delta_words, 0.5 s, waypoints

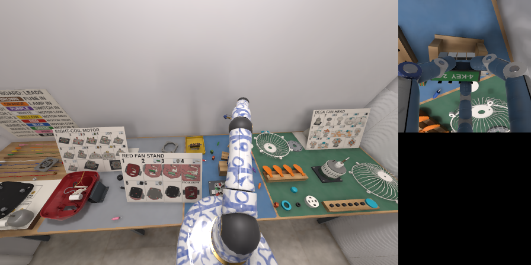R 265 698 700, 0 100 1, 82 0 57, 29, tips 0 -22 145, 17 7 144, -22 14 146. Base. Head -15 45. Camera 1612, 0 71 71, 100 0 0

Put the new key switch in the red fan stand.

R right 1 up 73 tipaway 0 close 14t500504498i495500498m509493496 B500500500 E501500
